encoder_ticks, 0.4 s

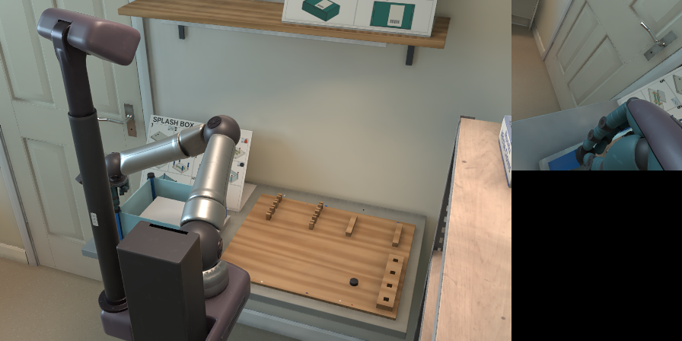R joints -12 70 69 96 -111 55 81, 400 474 165, 1 0 -100, 77 64 0, 2, tips 15 37 124, 24 52 126, 6 56 125, -10 40 66, -21 39 60. Torso joints 787. Base. Camera -816 -474 1202, 80 30 -53, 35 -94 -1
1909,2840,2829,3144,787,2676,2967,2,15,37,124,24,52,126,6,56,125,-10,40,66,-21,39,60,787,0,0,2048

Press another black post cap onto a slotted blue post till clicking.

1901,2857,2811,3140,762,2666,2984,0,15,44,122,23,49,124,6,52,124,-10,40,67,-21,39,59,787,0,0,2048
